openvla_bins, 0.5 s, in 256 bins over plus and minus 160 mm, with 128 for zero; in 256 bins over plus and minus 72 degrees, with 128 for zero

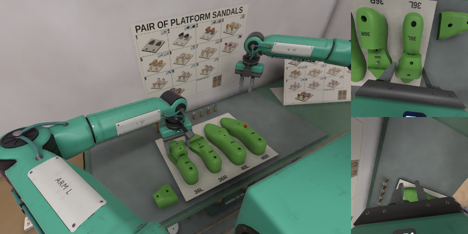R 337 -141 843, 8 78 62, 84 28 -46, 31. L 9 119 690, 8 77 63, -94 27 -22, 73. Base. Camera 614, -8 -78 -62

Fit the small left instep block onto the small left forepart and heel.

128 128 128 128 128 128 73 130 140 137 128 128 128 146 128 128 128
